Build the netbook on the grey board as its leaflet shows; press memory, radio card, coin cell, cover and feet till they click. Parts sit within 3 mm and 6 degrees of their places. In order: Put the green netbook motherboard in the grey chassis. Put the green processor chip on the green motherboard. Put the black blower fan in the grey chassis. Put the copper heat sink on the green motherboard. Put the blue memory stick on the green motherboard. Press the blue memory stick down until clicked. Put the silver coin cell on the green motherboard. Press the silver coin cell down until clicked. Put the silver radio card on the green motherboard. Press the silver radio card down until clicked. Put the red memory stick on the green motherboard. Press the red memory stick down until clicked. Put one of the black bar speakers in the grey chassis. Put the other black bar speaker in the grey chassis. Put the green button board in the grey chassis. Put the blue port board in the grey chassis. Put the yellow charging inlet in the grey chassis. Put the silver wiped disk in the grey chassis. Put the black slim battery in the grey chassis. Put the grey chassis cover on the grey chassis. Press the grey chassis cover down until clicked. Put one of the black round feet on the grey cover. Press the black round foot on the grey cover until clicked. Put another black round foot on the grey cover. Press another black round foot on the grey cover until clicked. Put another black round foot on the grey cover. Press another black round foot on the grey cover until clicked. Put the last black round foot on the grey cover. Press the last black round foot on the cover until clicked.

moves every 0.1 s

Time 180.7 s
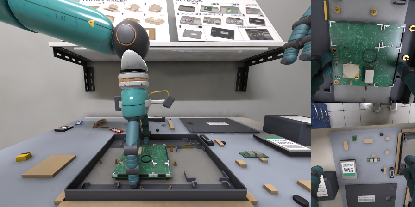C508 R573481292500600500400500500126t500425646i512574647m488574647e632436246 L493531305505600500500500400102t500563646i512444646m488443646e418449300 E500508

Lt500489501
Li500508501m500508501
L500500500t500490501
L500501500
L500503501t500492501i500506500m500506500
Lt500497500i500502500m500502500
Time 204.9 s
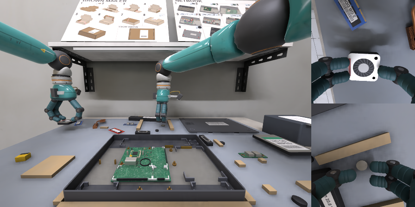C508 R509532364500600500475500403018t500482629i512517630m488516630e553465305 L412527352500600500600500492039t500529630i512473631m488473631e389451283 E500508

L506500496500504500500t500494498i500504499
L513499490500509500500m500504499
L525499482500517500500t500495498
L536499474500524500500i500503499m500503499
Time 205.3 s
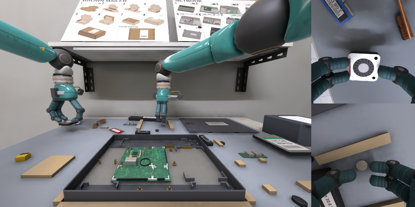C508 R509532364500600500475500403018t500482629i512517630m488516630e553465305 L418527348500600500598500478039t500529630i512473631m488473631e388450282 E500508

L545499468500530500500
L549498465500533500500t500496498e501492498
L551498464500535500500e506491503
L551498464500535499500
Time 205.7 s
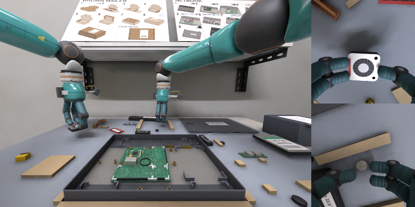C508 R509532364500600500475500403018t500482629i512517630m488516630e553465305 L438526334499600501576501436039t500529630i512473631m488473631e388447281 E500508

L551498464499534499500
L549499464499534500500
L550499465500534500500
L549499465500534500500e525496517
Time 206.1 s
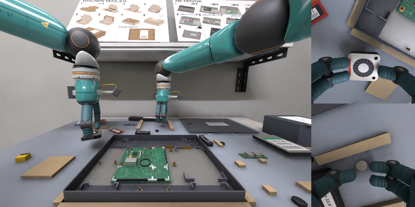C508 R509533364500600500475500403018t500482629i512517630m488516630e553465304 L460526318500600501535501406039t500529630i512473631m488473631e394446286 E500508

L544502468500531500500e527497518
L537505474500525499500e525501516
L521510485499514499500
L507513495
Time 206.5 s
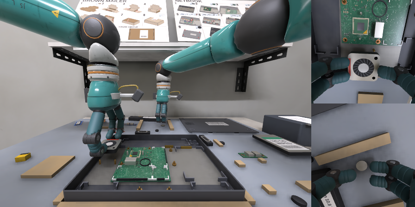C508 R509532364500600500475500403018t500482629i512517630m488516630e553465305 L475528307500600501499501400039t500529630i512473631m488473631e404446293 E500508

L500510500
hold
R500500500
hold
hold
